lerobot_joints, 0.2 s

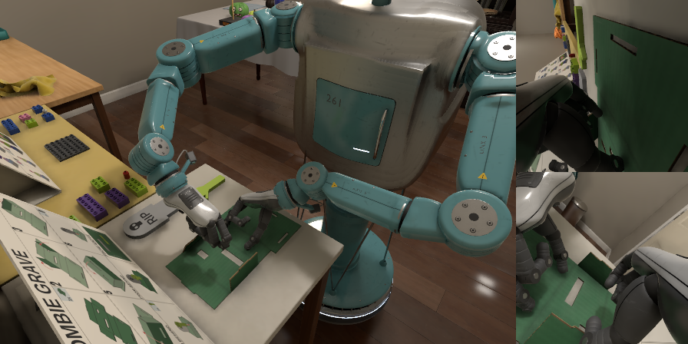R joints 89 32 -99 73 -50 47 109, 553 -76 807, 0 17 -99, 1 99 17, 30, tips 15 16 107, 16 77 108, 6 44 74. L joints 67 19 -96 106 0 -48 8, 483 -69 771, 75 -2 -66, 1 100 -2, 40, tips 9 -9 124, 12 -86 125, 6 -44 73. Torso joints 229. Base. Camera 805 279 1337, -59 -52 -62, -65 76 -1
{"right_j1.pos": 89.2, "right_j2.pos": 31.5, "right_j3.pos": -98.5, "right_j4.pos": 73.2, "right_j5.pos": -49.7, "right_j6.pos": 46.7, "right_j7.pos": 109.0, "right_grip.pos": 31, "right_thumb_x.pos": 15.4, "right_thumb_y.pos": 16.0, "right_thumb_z.pos": 106.9, "right_index_x.pos": 16.1, "right_index_y.pos": 77.4, "right_index_z.pos": 107.9, "right_middle_x.pos": 6.2, "right_middle_y.pos": 43.8, "right_middle_z.pos": 74.2, "left_j1.pos": 66.5, "left_j2.pos": 19.5, "left_j3.pos": -96.0, "left_j4.pos": 106.3, "left_j5.pos": -0.3, "left_j6.pos": -48.3, "left_j7.pos": 8.0, "left_grip.pos": 42, "left_thumb_x.pos": 9.2, "left_thumb_y.pos": -9.5, "left_thumb_z.pos": 123.8, "left_index_x.pos": 12.3, "left_index_y.pos": -85.8, "left_index_z.pos": 125.0, "left_middle_x.pos": 6.1, "left_middle_y.pos": -43.7, "left_middle_z.pos": 73.5, "t1.pos": 229.2, "forward.pos": 0.0, "left.pos": 0.0, "turn_left.pos": 0.0}

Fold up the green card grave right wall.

{"right_j1.pos": 92.1, "right_j2.pos": 28.6, "right_j3.pos": -99.3, "right_j4.pos": 69.5, "right_j5.pos": -50.2, "right_j6.pos": 49.7, "right_j7.pos": 111.2, "right_grip.pos": 31, "right_thumb_x.pos": 16.1, "right_thumb_y.pos": 15.5, "right_thumb_z.pos": 106.6, "right_index_x.pos": 15.6, "right_index_y.pos": 78.1, "right_index_z.pos": 108.0, "right_middle_x.pos": 6.2, "right_middle_y.pos": 43.9, "right_middle_z.pos": 74.2, "left_j1.pos": 66.6, "left_j2.pos": 19.1, "left_j3.pos": -96.9, "left_j4.pos": 104.4, "left_j5.pos": 1.4, "left_j6.pos": -47.5, "left_j7.pos": 7.5, "left_grip.pos": 44, "left_thumb_x.pos": 14.9, "left_thumb_y.pos": -8.1, "left_thumb_z.pos": 123.9, "left_index_x.pos": 15.3, "left_index_y.pos": -85.7, "left_index_z.pos": 125.6, "left_middle_x.pos": 6.1, "left_middle_y.pos": -43.7, "left_middle_z.pos": 72.7, "t1.pos": 228.5, "forward.pos": -0.1, "left.pos": 0.0, "turn_left.pos": 0.0}
